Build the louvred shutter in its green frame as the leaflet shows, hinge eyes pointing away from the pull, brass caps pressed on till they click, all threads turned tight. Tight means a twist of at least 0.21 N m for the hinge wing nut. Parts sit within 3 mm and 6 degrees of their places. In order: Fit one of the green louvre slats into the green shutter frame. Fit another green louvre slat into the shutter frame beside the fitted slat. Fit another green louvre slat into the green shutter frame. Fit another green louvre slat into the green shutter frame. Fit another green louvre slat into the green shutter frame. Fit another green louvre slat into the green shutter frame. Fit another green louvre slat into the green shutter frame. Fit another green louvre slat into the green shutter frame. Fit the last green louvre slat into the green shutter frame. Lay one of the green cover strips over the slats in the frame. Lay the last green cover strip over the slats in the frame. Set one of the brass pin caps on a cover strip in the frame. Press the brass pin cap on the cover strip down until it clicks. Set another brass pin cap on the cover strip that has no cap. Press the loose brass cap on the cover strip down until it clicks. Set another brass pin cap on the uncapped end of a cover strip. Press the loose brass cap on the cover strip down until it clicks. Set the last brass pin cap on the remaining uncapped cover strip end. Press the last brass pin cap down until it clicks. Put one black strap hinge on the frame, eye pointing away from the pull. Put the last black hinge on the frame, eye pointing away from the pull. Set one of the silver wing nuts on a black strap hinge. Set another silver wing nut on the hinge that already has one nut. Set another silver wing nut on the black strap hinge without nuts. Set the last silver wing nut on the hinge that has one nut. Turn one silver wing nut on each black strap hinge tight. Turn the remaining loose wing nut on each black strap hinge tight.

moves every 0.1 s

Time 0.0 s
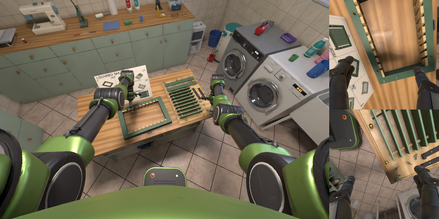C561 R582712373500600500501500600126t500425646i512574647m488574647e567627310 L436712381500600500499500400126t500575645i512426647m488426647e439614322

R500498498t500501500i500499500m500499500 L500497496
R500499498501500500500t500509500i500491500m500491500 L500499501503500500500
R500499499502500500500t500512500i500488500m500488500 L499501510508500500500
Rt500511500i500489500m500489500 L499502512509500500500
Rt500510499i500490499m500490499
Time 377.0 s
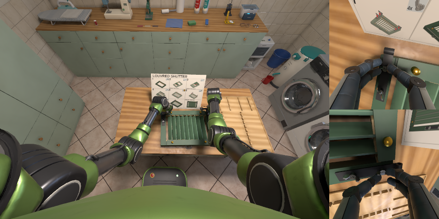C561 R588726368521596520503479598010t500485645i512513647m488513646e562643291 L494726368479596520598521500011t500515646i512487647m488487646e457650278

R498499498500565500500 L501499497500575499500
R497498498499566500500i500501500 L501499497500575499500t500499500
R497498498499566500500 L500499497499575499500
R497498498500566501500 L499499497499575500500m500499500
R497499499500566501500t500501500 L498499497499575500500
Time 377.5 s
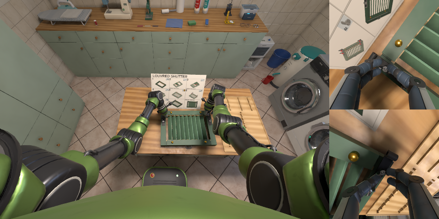C561 R587726367528596494583479551011t500485645i512514647m488513646e567635302 L495726367510596527542521412011t500515646i512487647m488487646e457646286

R498499499500565501500 L498499497499575500500
R498498500500565500500 L497499497499575501500
R498499500500565500500 L497499497499575501500m500499501
R498499501500566500500 L496499497499575502500
R499499501501566500500i500499500 L496498498499567502500m500499501
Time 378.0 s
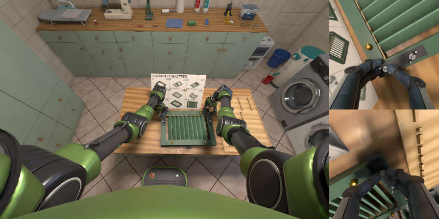C561 R586726367510596473589479458011t500485646i512514647m488513646e571636299 L495726366529596503439521423011t500515646i512487647m488486647e463634302

R499499501501565500500 L496498498500545501500t500498499
R499499501501559500500 L497498498500522501500
R498498500501539500500 Lm500501499
L498498499
hold
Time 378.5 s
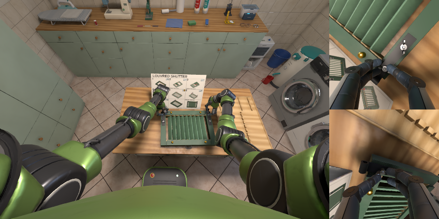C561 R586726368492596473546480414010t500485646i512513647m488513646e570643289 L495726366527596494419520444010t500514645i512487647m488486647e466629306

R499499499500501500500
Lt500499500
Lt500500501
R499498499500497500500 L498497499500497500500t500500501
R500494499500490500500i500501500 L498494499500489500500t500500499
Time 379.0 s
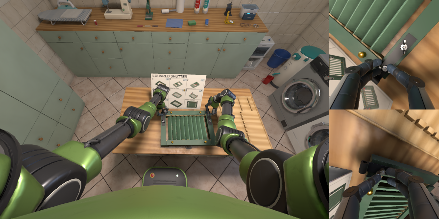C561 R586726368492596473548480414010t500485646i512513647m488513646e570643289 L495725366527596495421519442011t500515646i512487647m488487646e466629306

R500490498500479499500 L499490499500478500500t500500499
R499487498500464499500 L500487498500464500500
R499487497500450500500 L500487498501451500500
R499491497500439500500i500499500 L501492498500439499500
R499495496499431500500 L500496499500431499500
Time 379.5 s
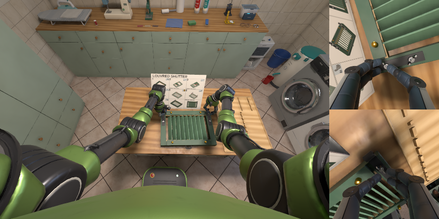C561 R586722367508596473585479452011t500486646i512514647m488513646e571639294 L495722366525596511463520409011t500515645i512487647m488487646e461638297

R499497497500428500500 L500498500500427499500
R500498498499426501500 L500499500500426499500
R500499498499426501500 L500499500499426499500
R501498498499426500500 L499499499499426499500
R501499498500426500500 L499499499500426499500
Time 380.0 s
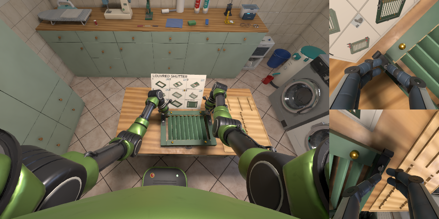C561 R588721367529596498574479564010t500486645i512513647m488513646e567637299 L495721368499596528572520434011t500515645i512487647m488487646e456647284

R501499499500426500500 L498499499500426499500
R500499499499427500500 L498499500500426499500
R500499500499427500500 L498499500500427499500
R500499500499429500500 L499499500501429500500
R500499500499433499500 L499500500501433500500
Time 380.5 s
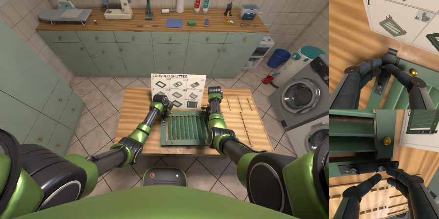C561 R588721368514596524478479595010t500486645i512513647m488513646e562644289 L494721368474596511592521534011t500515645i512487647m488487646e457650277

R500500499500443499500 L500501500501444499500
R500503499500456499500 L500503499501457499500
R499508499500474499500 L499508499501474499500
R499513499500490500500 L499513498501490500500
R498511499500510500500 L499511499500509500500
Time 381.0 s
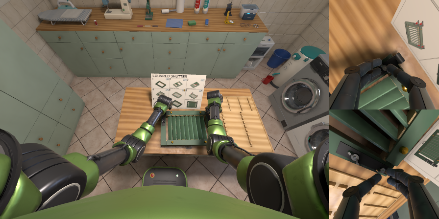C561 R588725368502596528436479574010t500486645i512513647m488513646e560648282 L493725368472596499566520573011t500515645i512487647m488487646e460649279

R499506498500528500500 L500506499500527500500
R498500498500545500500 L500501498500545500500
R498499497500558500500 L501499498500558500500
R498498497500566500500 L501499498500566500500
R498499497500571500500i500501500 L501500498500571499500
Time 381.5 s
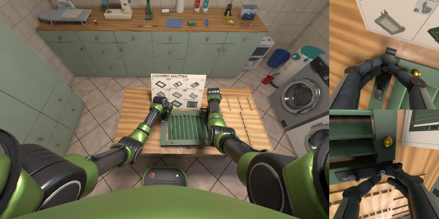C561 R588726368521596520504479598010t500485646i512513647m488513646e562643291 L494726368478596518597521508011t500515645i512487647m488487646e457650278

R497499498499573500500 L501500498500574499500t500499500m500500501
R497498498499574500500 L501499497500575499500
R497498498499574500500 L500499497500575499500
R497498499500575500500 L500499497499575499500
R497498499500575501500 L499499497499575500500t500499500
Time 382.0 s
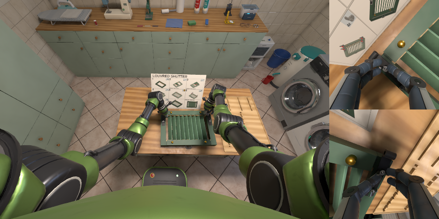C561 R587726367527596490589479539011t500485646i512514647m488513646e568634302 L495726367507596528550520416011t500515646i512487647m488487647e456646285

R497498500501575501500 L499499497499574500500
R498499500501574501500 L498499497499574500500m500500499
R498499501500574500500 L497499497499574500500t500498500
R499499501500574500500 L497499497500575500500
R498499501500573500500 L497499498500573500500
